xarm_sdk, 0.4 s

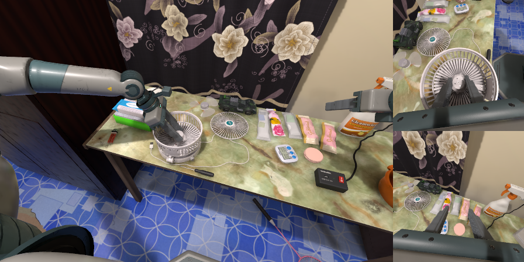R 651 -266 259, 69 18 -71, 25 -97 0, 60. L 554 229 75, 16 -45 -88, -94 -34 0, 38. Base. Head 17 48. Camera 126 23 615, 64 20 -75, 30 -95 0
right.set_servo_cartesian([651.4, -266.0, 259.0, -180.0, -45.1, 14.7])
right.set_gripper_position(398)
left.set_servo_cartesian([553.7, 229.0, 75.5, -179.8, -28.6, -70.4])
left.set_gripper_position(254)
base.move(0.0, 0.0, 0.0)
head.move(17.4, 48.1)

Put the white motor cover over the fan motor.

right.set_servo_cartesian([653.1, -265.9, 258.0, -179.9, -45.0, 14.6])
left.set_servo_cartesian([553.6, 228.8, 54.1, -180.1, -28.0, -69.9])
left.set_gripper_position(180)
